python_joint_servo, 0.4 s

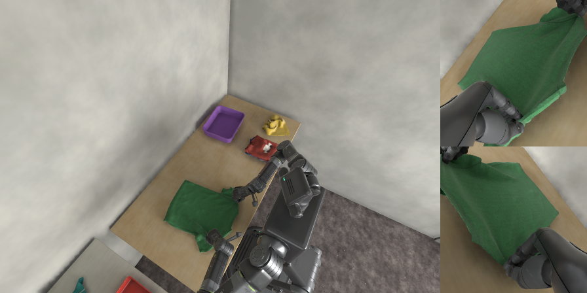R joints 33 50 -80 135 10 -72 59, 267 -105 43, -4 -3 -100, 88 46 -5, 0, tips 14 45 124, 22 48 125, 5 52 126, -13 47 121, -28 49 109. L joints 45 62 -94 137 12 -60 65, 265 162 43, -5 3 -100, -89 46 6, 0, tips 16 -38 125, 22 -52 126, 6 -51 127, -13 -47 122, -27 -49 109. Torso joints 345. Base. Camera 76 456 1383, 30 -52 -80, -87 -50 0
right.servo_j([0.568, 0.864, -1.396, 2.363, 0.182, -1.251, 1.029])
right.gripper.move(0.000)
right.move_thumb(0.014, 0.045, 0.124)
right.move_index(0.022, 0.048, 0.125)
right.move_middle(0.005, 0.052, 0.126)
right.move_ring(-0.013, 0.047, 0.121)
right.move_little(-0.028, 0.049, 0.109)
left.servo_j([0.794, 1.090, -1.639, 2.392, 0.205, -1.041, 1.139])
left.gripper.move(0.000)
left.move_thumb(0.016, -0.038, 0.125)
left.move_index(0.022, -0.052, 0.126)
left.move_middle(0.006, -0.051, 0.127)
left.move_ring(-0.013, -0.047, 0.122)
left.move_little(-0.027, -0.049, 0.109)
torso.move(0.345)
base.move(0.000, 0.000, 0.000)

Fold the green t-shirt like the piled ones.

right.servo_j([0.518, 0.856, -1.413, 2.362, 0.142, -1.276, 1.062])
right.move_thumb(0.019, 0.075, 0.108)
right.move_index(0.019, 0.031, 0.117)
right.move_middle(0.005, 0.040, 0.120)
right.move_ring(-0.013, 0.047, 0.122)
right.move_little(-0.028, 0.050, 0.109)
left.servo_j([0.731, 1.063, -1.653, 2.395, 0.136, -1.099, 1.189])
left.move_thumb(0.019, -0.075, 0.107)
left.move_index(0.019, -0.031, 0.116)
left.move_middle(0.005, -0.039, 0.120)
left.move_ring(-0.013, -0.048, 0.122)
